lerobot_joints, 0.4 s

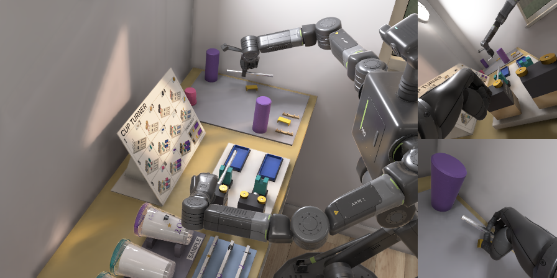R joints 81 84 -98 77 55 -78 105, 347 -711 877, 0 -1 -100, -21 -98 1, 0, tips 18 37 105, 19 57 107, 6 45 63, -10 42 56, -22 42 51. L joints 68 18 -64 42 133 -83 -91, 536 36 917, -16 -52 -84, 18 82 -55, 0, tips 21 -44 80, 17 -51 125, 6 -43 75, -10 -40 67, -22 -39 60. Torso joints 300. Base. Camera 669 1136 2029, -8 -77 -63, -100 6 6
{"right_j1.pos": 81.5, "right_j2.pos": 83.7, "right_j3.pos": -98.3, "right_j4.pos": 76.7, "right_j5.pos": 55.0, "right_j6.pos": -78.2, "right_j7.pos": 105.0, "right_grip.pos": 0, "right_thumb_x.pos": 18.0, "right_thumb_y.pos": 36.9, "right_thumb_z.pos": 105.0, "right_index_x.pos": 18.9, "right_index_y.pos": 56.8, "right_index_z.pos": 107.5, "right_middle_x.pos": 6.3, "right_middle_y.pos": 44.6, "right_middle_z.pos": 62.8, "right_ring_x.pos": -10.4, "right_ring_y.pos": 42.4, "right_ring_z.pos": 56.0, "right_little_x.pos": -21.9, "right_little_y.pos": 41.6, "right_little_z.pos": 51.3, "left_j1.pos": 68.1, "left_j2.pos": 18.2, "left_j3.pos": -64.2, "left_j4.pos": 42.2, "left_j5.pos": 132.6, "left_j6.pos": -82.7, "left_j7.pos": -90.9, "left_grip.pos": 0, "left_thumb_x.pos": 21.0, "left_thumb_y.pos": -44.2, "left_thumb_z.pos": 80.4, "left_index_x.pos": 16.7, "left_index_y.pos": -50.7, "left_index_z.pos": 125.3, "left_middle_x.pos": 5.9, "left_middle_y.pos": -43.4, "left_middle_z.pos": 74.6, "left_ring_x.pos": -9.7, "left_ring_y.pos": -40.3, "left_ring_z.pos": 66.5, "left_little_x.pos": -22.4, "left_little_y.pos": -38.7, "left_little_z.pos": 60.1, "t1.pos": 300.3, "forward.pos": 0.0, "left.pos": 0.0, "turn_left.pos": 0.0}

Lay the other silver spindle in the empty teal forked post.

{"right_j1.pos": 82.1, "right_j2.pos": 89.6, "right_j3.pos": -96.3, "right_j4.pos": 89.5, "right_j5.pos": 51.4, "right_j6.pos": -73.1, "right_j7.pos": 94.4, "right_grip.pos": 0, "right_thumb_x.pos": 20.0, "right_thumb_y.pos": 55.4, "right_thumb_z.pos": 93.4, "right_index_x.pos": 22.9, "right_index_y.pos": 36.8, "right_index_z.pos": 92.5, "right_middle_x.pos": 6.3, "right_middle_y.pos": 44.6, "right_middle_z.pos": 62.7, "right_ring_x.pos": -10.7, "right_ring_y.pos": 42.6, "right_ring_z.pos": 55.6, "right_little_x.pos": -21.2, "right_little_y.pos": 40.8, "right_little_z.pos": 52.1, "left_j1.pos": 67.4, "left_j2.pos": 17.7, "left_j3.pos": -64.8, "left_j4.pos": 41.6, "left_j5.pos": 131.8, "left_j6.pos": -82.3, "left_j7.pos": -91.5, "left_grip.pos": 0, "left_thumb_x.pos": 21.1, "left_thumb_y.pos": -44.4, "left_thumb_z.pos": 79.9, "left_index_x.pos": 15.8, "left_index_y.pos": -52.0, "left_index_z.pos": 125.4, "left_middle_x.pos": 6.2, "left_middle_y.pos": -43.4, "left_middle_z.pos": 75.4, "left_ring_x.pos": -9.6, "left_ring_y.pos": -40.1, "left_ring_z.pos": 67.1, "left_little_x.pos": -22.8, "left_little_y.pos": -38.6, "left_little_z.pos": 60.8, "t1.pos": 299.7, "forward.pos": 0.0, "left.pos": 0.1, "turn_left.pos": 0.0}
